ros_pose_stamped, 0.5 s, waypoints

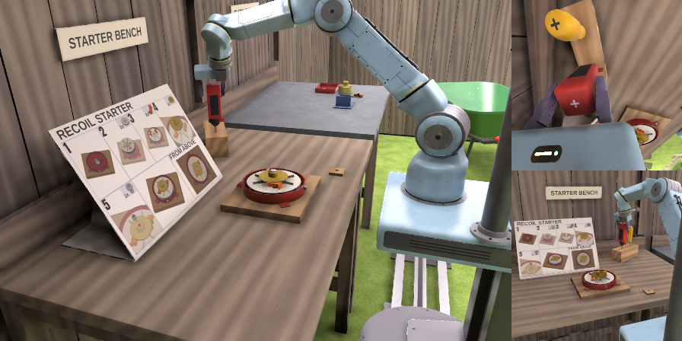R 710 -69 1052, 16 -27 -95, -89 -47 -1, 56. Base. Camera 143 1108 1351, 33 -85 -41, -94 -35 -3
pose: {position: {x: 0.7098, y: -0.0691, z: 1.0516}, orientation: {x: 0.844, y: -0.511, z: 0.139, w: 0.076}}
gripper: {position: 0.0557}
base: {forward: 0.0000, left: 0.0000, turn_left: 0.000}

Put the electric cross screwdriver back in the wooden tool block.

pose: {position: {x: 0.7009, y: -0.0682, z: 1.1256}, orientation: {x: 0.844, y: -0.512, z: 0.139, w: 0.077}}
base: {forward: 0.0000, left: -0.0001, turn_left: 0.000}
